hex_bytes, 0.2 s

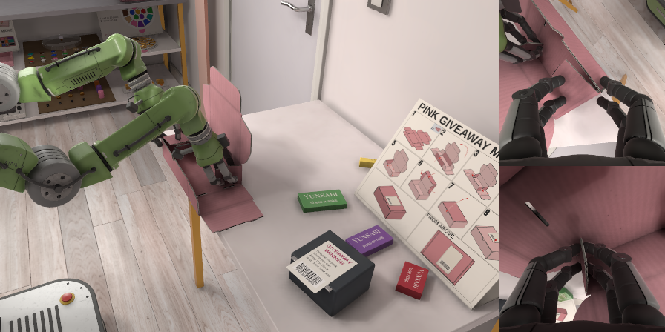R -45 670 892, 39 91 14, -3 -14 99, 0, tips 18 -7 144, 18 7 145, -18 7 147, -18 -6 146. L -204 623 1018, 46 86 -23, -81 51 27, 52, tips 18 34 147, 18 -33 147, -18 -33 146, -18 33 147. Base. Camera 1434, 1 58 82, 100 -2 0

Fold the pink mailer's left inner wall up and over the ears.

800800800800800800FFF8008008008008008008008008008008008008137F184169E7128019C78027E67F2800800800800800800800800800800800800
